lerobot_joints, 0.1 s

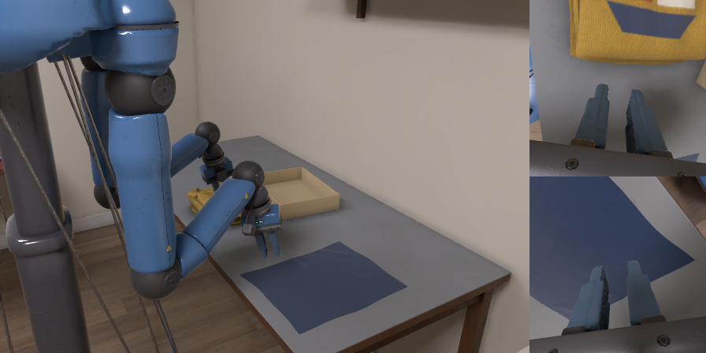R joints -29 -7 123 -9 -102 -34, 397 -77 924, 27 -2 -96, -83 50 -24, 22. L joints 11 -9 126 0 -103 -102, 404 280 927, 22 5 -97, 97 -1 22, 22. Torso joints 736. Base. Camera -64 -991 1553, 40 83 -38, 90 -43 1
{"right_j1.pos": -29.3, "right_j2.pos": -7.0, "right_j3.pos": 122.7, "right_j4.pos": -8.8, "right_j5.pos": -102.4, "right_j6.pos": -33.6, "right_grip.pos": 24, "left_j1.pos": 11.3, "left_j2.pos": -9.2, "left_j3.pos": 125.6, "left_j4.pos": -0.1, "left_j5.pos": -103.2, "left_j6.pos": -101.5, "left_grip.pos": 23, "t1.pos": 735.8, "forward.pos": 0.0, "left.pos": 0.0, "turn_left.pos": 0.0}

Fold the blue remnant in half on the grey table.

{"right_j1.pos": -29.6, "right_j2.pos": -7.0, "right_j3.pos": 122.8, "right_j4.pos": -8.9, "right_j5.pos": -102.5, "right_j6.pos": -33.3, "right_grip.pos": 24, "left_j1.pos": 11.5, "left_j2.pos": -9.3, "left_j3.pos": 125.7, "left_j4.pos": 0.1, "left_j5.pos": -103.2, "left_j6.pos": -101.7, "left_grip.pos": 23, "t1.pos": 735.8, "forward.pos": 15.6, "left.pos": -42.4, "turn_left.pos": 2.0}
